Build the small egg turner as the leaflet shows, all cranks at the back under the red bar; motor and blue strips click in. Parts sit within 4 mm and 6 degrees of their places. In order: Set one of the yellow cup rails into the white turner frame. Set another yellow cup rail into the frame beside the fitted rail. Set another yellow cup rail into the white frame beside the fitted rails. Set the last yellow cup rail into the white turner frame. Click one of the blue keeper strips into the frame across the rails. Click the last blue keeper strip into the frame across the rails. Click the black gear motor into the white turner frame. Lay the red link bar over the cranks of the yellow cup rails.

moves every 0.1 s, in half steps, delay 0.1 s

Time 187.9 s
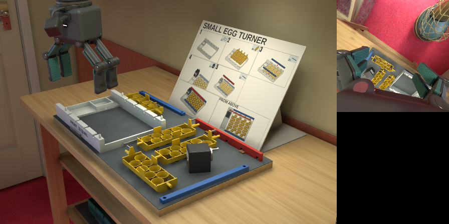C523 R461569451500600500420500560112e354455454

hold
R501502503500498500500
R504508505500492500500e509504514
R514524512500478500500e523510533
R529544522500458500460e546518547
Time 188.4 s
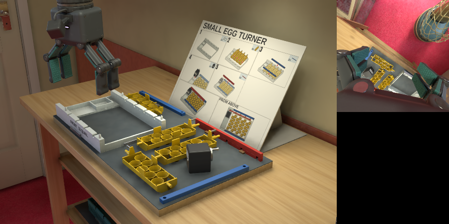C523 R462570451500600500417500556112e355455455

R544568532500438500460e568528556
R554586540500422500460e584534551
R558596544500414500460e596532507
R560598545501412498460e603528464
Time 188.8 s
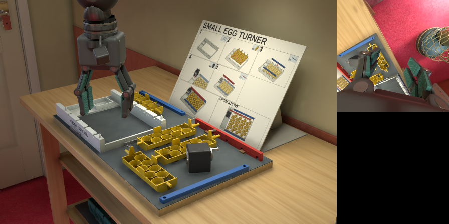C523 R472586459499600500400499509067e369461466

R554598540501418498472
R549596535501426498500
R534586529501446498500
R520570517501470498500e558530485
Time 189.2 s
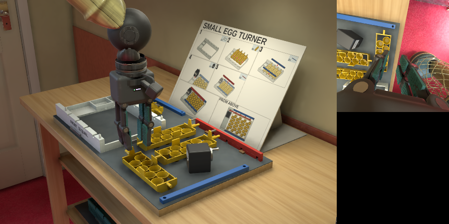C523 R484608467499600499412499452030e392469458

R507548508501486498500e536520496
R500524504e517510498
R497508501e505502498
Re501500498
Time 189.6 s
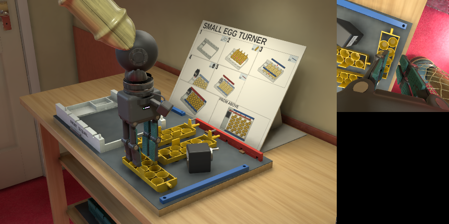C523 R485617469500600499417499444030e401474456

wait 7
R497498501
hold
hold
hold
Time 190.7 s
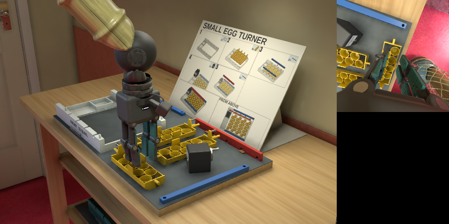C523 R485617469500600500417500444030e401474456

R499500506
R499500515
R498498533500498500500
R498498551
R496498559
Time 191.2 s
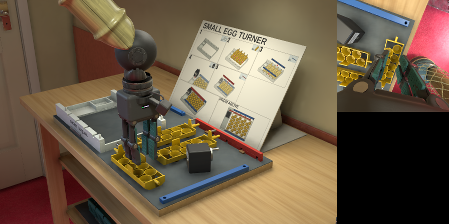C523 R485617472500600500417500444030e401474458

R497498557e494506537
R497500539e495506527
R498500521e498502512
R498500508e501500503
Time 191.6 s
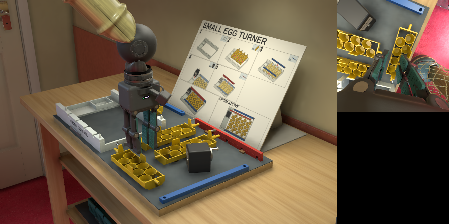C523 R485617484500600499418499443030e400475465

Re501500498
hold
hold
hold
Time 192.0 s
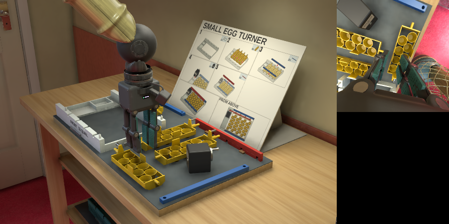C523 R484617485500600500417500443030e400475466

hold
R500500500
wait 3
R499508502500498500482
R499518502
R500528500
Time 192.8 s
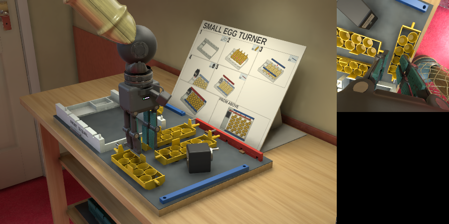C523 R485619485500600500418500443024e401476465

R498532499
R497528501
R497520501
R498512499
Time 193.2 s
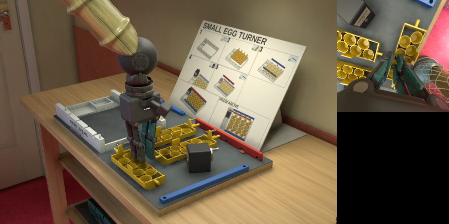C523 R485625485500600500418499443012e405478466

R500506500
R500502500
hold
R498498499501500498488
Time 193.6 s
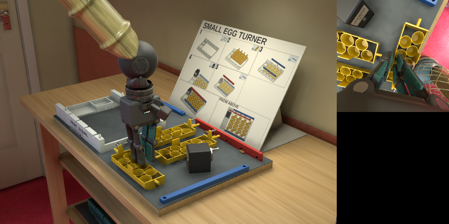C523 R485627485499600500418499443012e406479466

hold
R500500500500500500500
R499500502
hold
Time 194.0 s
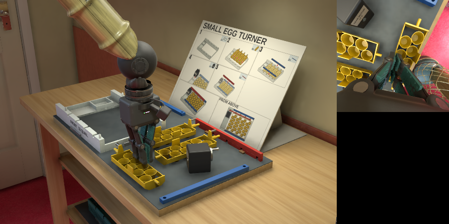C523 R485626485500600500418500443001e406479466

hold
hold
R500492500
R499482502e487494507
R495462509500508500500
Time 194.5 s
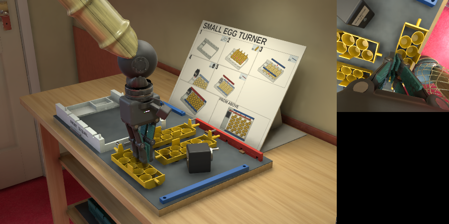C523 R485626485500600500418500443001e405479466

R492444520500520500500
R484440544500542500500
R476450567500562500500
R471470584498578499500e432510616
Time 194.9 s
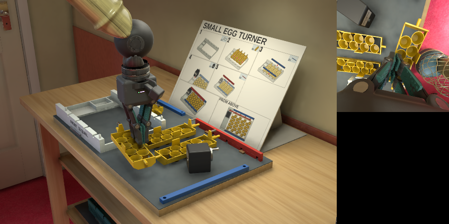C523 R482615491500600501407500464001e397475472

R471486593500588500500e432526629
R469496597500590500500
R468498596500592500500
R469500594500590500500e433548610
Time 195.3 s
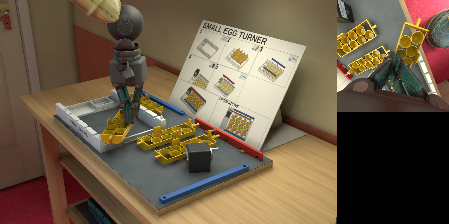C523 R476612512500600499404500529001e382480498

R470498591502586501500e437550598
R474500575502570501500
R482500552500552500500e469524538
R491502527500530500500e493504505
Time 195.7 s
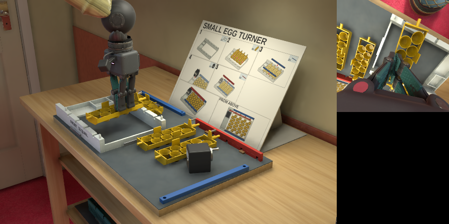C523 R470612530500600499436500577001e368490520

R496504512502512501500e505492491
R499504502503504499500e507492490
hold
R498498499500500500500
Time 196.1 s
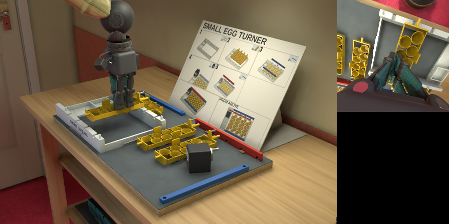C523 R469613532500600500444500583001e368490520

R500498500
hold
hold
hold
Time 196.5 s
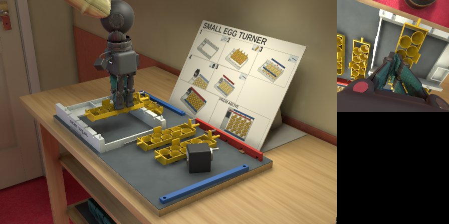C523 R469613532500600500444500583001e368490520

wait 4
R495510502
R493520501
R496530500
R497534501
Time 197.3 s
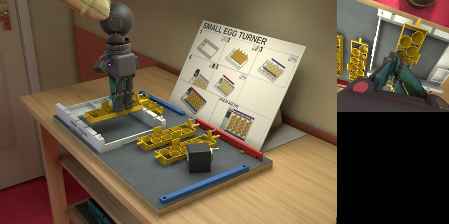C523 R468615533500600500444500583001e368491520

R500532500
R500524500
R500514500
R500508500
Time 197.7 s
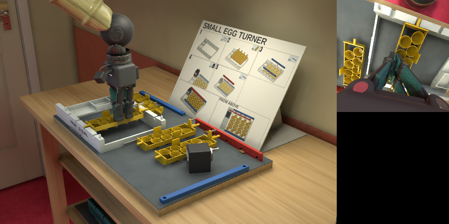C523 R468622533500600500444500583001e371493521

hold
hold
hold
R499498502500500500510
R499498502500500500506
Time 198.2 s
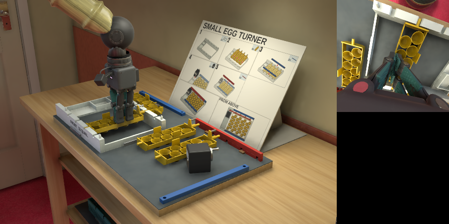C523 R468623532500600500444500583001e372493521

hold
R498500499
hold
hold
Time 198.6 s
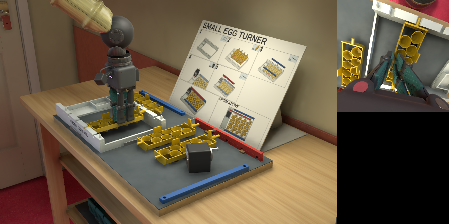C523 R468623533500600500444500583012e372493521

hold
hold
hold
hold
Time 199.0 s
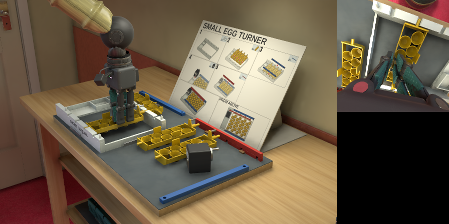C523 R468623533500600500444500583012e372493521

R500492500
R500482500
R504468497e486492497
R509460491500500500518e489492494
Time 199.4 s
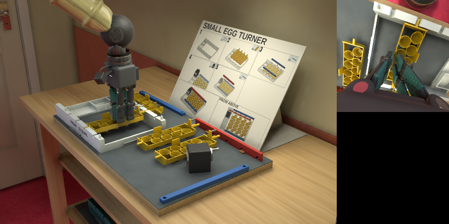C523 R468621533500600500444500583012e371493521

R527470478
R551486463
R576498445
R592500433e579512469
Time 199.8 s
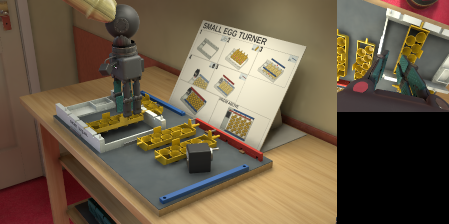C523 R474615528500600500444500583030e374491518

R597500427500502500500e584518470
R599500428e585522463
R601500429e585524459
R598502430e580526459
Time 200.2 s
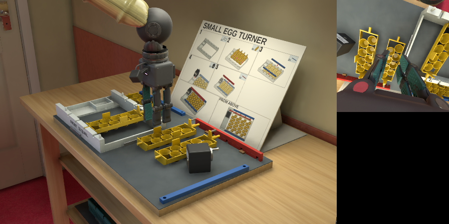C523 R495615513499600500445499583030e393495510

R584500438499502497500
R565500450
R541498470
R518498487
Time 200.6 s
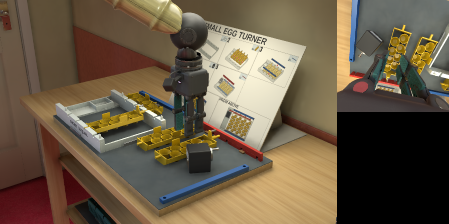C523 R514615499499600500445500584030e408500501

R504498497
hold
hold
R500498500
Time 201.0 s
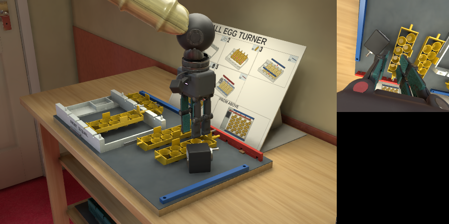C523 R517615497500600500445500584030e410501500

hold
hold
hold
hold
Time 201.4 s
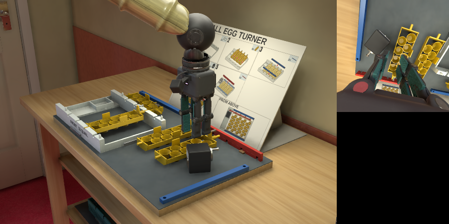C523 R517615497500600500445500584030e410501500

hold
R499508502500500500483
R501516503
R503526504
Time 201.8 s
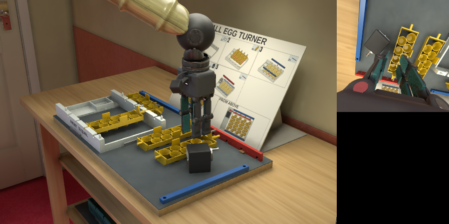C523 R517616497500600500445500584027e410501500

R501532503
R498534499e510516507
R498530499e509516509
R499522502
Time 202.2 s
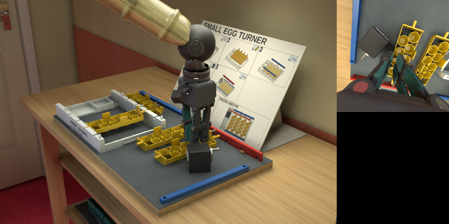C523 R517623498500600500445500584013e413504501

R500516500
R498510499
hold
hold
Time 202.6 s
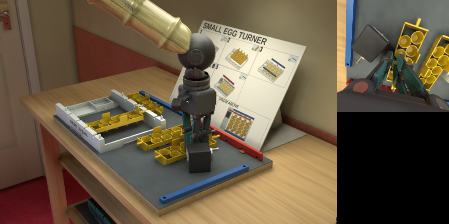C523 R517627497500600500445500584013e414506501

R499498502500500500487
hold
hold
hold
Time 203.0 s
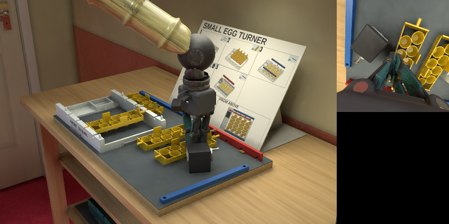C523 R517627498500600500445500584001e414506502

hold
hold
R498492499
R497482501
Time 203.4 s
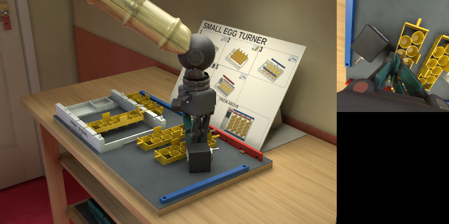C523 R517627498500600500445500584001e414506501

R494460503
R484442510
R459438522
R433448537e431460525
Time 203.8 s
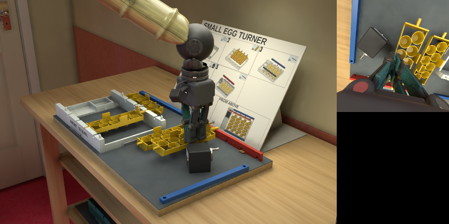C523 R516619499500600500445500584001e411502501

R409470552e417464538
R393488561499498502500e411468541
R388496563e409470540
R394498560e413476536
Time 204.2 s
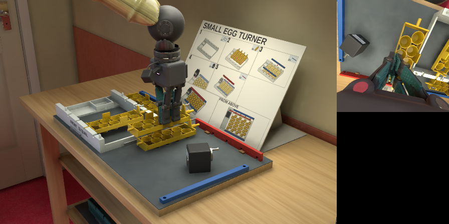C523 R498612509501600500445500583001e393494508

R413500549502498501500e430482526
R436502536e448490518
R466504521e475496509
R486506509499500502500e494500503
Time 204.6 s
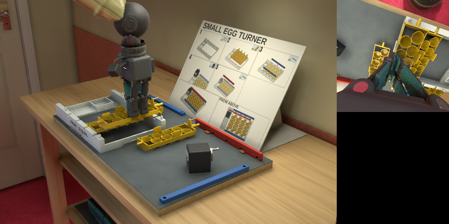C523 R479612520501600500444500583001e377489514

Re503502499
hold
hold
hold
